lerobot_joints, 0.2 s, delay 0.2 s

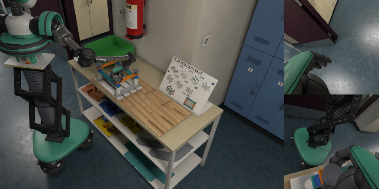R joints -51 50 49 73 92 -104 -140, 68 -598 171, 0 0 -100, -8 100 0, 30, tips 15 24 124, 23 69 125, 6 69 124, -10 40 63, -21 39 57. L joints 28 121 -54 138 59 -26 54, 329 378 331, 0 0 -100, -100 -1 0, 96, tips 15 12 123, 21 -106 124, 4 -106 125, -13 -107 122, -28 -104 102. Torso joints 420. Base. Camera -1293 -976 1220, 76 10 -65, 15 -99 2
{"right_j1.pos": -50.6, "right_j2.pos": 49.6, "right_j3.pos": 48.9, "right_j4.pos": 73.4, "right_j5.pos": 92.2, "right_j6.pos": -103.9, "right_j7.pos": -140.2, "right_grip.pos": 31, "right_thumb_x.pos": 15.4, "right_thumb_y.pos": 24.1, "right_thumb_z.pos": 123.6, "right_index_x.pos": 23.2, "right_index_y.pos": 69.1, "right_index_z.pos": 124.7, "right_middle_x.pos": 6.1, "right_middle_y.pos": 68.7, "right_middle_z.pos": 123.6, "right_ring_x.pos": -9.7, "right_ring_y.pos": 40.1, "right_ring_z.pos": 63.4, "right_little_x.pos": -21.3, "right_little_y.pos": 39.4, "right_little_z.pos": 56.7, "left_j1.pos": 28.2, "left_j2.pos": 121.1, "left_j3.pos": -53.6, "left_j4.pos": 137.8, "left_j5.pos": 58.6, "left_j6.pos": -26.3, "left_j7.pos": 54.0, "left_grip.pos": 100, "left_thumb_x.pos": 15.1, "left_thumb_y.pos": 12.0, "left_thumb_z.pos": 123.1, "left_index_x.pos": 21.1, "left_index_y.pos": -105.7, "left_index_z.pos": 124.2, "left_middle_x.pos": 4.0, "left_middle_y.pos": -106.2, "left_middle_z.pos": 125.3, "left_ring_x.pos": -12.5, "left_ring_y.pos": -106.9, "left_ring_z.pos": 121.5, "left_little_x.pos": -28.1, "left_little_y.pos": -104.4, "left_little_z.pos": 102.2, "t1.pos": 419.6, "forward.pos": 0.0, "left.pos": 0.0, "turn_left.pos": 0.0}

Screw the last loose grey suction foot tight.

{"right_j1.pos": -50.9, "right_j2.pos": 47.4, "right_j3.pos": 51.1, "right_j4.pos": 74.6, "right_j5.pos": 92.8, "right_j6.pos": -102.9, "right_j7.pos": -135.6, "right_grip.pos": 13, "right_thumb_x.pos": 16.4, "right_thumb_y.pos": 42.1, "right_thumb_z.pos": 118.8, "right_index_x.pos": 22.2, "right_index_y.pos": 61.6, "right_index_z.pos": 122.9, "right_middle_x.pos": 6.1, "right_middle_y.pos": 61.9, "right_middle_z.pos": 122.0, "right_ring_x.pos": -9.6, "right_ring_y.pos": 40.1, "right_ring_z.pos": 58.6, "right_little_x.pos": -20.5, "right_little_y.pos": 40.0, "right_little_z.pos": 54.0, "left_j1.pos": 28.1, "left_j2.pos": 121.2, "left_j3.pos": -53.8, "left_j4.pos": 137.7, "left_j5.pos": 58.7, "left_j6.pos": -26.0, "left_j7.pos": 53.9, "left_grip.pos": 100, "left_thumb_x.pos": 15.1, "left_thumb_y.pos": 12.0, "left_thumb_z.pos": 123.1, "left_index_x.pos": 21.1, "left_index_y.pos": -105.6, "left_index_z.pos": 124.2, "left_middle_x.pos": 4.0, "left_middle_y.pos": -106.2, "left_middle_z.pos": 125.3, "left_ring_x.pos": -12.6, "left_ring_y.pos": -106.9, "left_ring_z.pos": 121.5, "left_little_x.pos": -28.1, "left_little_y.pos": -104.4, "left_little_z.pos": 102.2, "t1.pos": 419.7, "forward.pos": 0.1, "left.pos": 0.0, "turn_left.pos": 0.0}
